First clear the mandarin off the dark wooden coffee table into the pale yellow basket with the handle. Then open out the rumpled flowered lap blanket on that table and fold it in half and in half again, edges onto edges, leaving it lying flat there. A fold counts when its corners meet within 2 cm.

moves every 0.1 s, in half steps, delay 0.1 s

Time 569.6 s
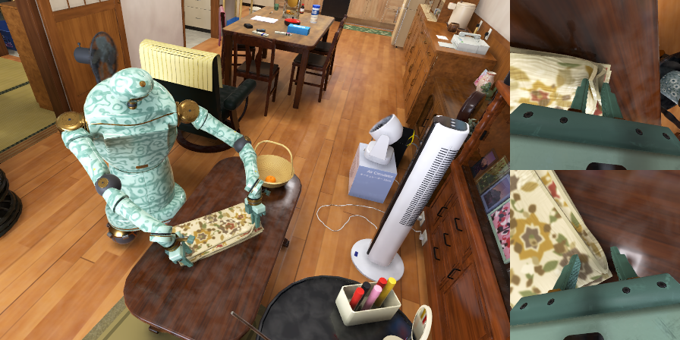C538 R459780448543589516522507403053e377711476 L528778497512597481553478418022e505719577

R500500500499500499460 L504500493
R499502499500500500464 L503500494
hold
hold
hold
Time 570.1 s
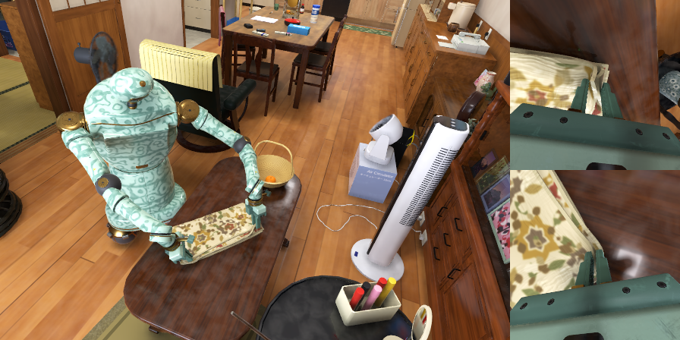C538 R460780448543589516523507403006e377711476 L529778496512597481553478418022e505719576

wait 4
L500500500500500500490
L500500500500500500490
L500498500499500499492
L500498500499500499494
hold
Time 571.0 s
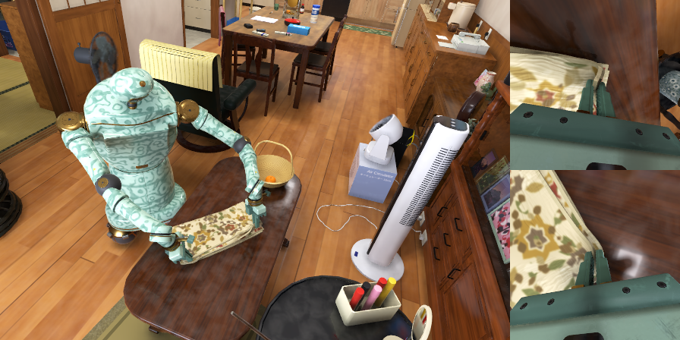C538 R460780448543589516523507403006e377711476 L529778496512597481553477418007e505719576

hold
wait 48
R497500500 L500496500
R497496500 L500492500
R497492500 L500486500
R500488500 L501484501
